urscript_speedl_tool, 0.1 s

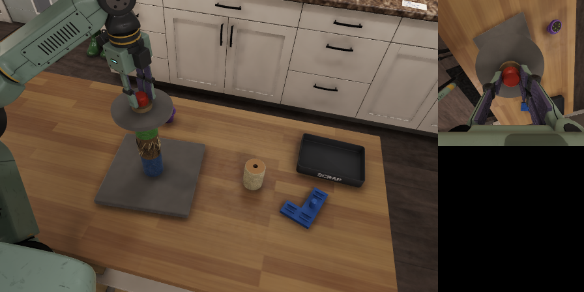R -170 499 605, 4 100 3, 55 -5 83, 33. Base. Camera 806, 3 74 67, 100 -4 0

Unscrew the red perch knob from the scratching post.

speedl(in_tool([0.000, 0.000, 0.000, 0.03, -0.02, -2.26]), a=5)
rq_move(190)
set_base([0.000, 0.000, 0.00])
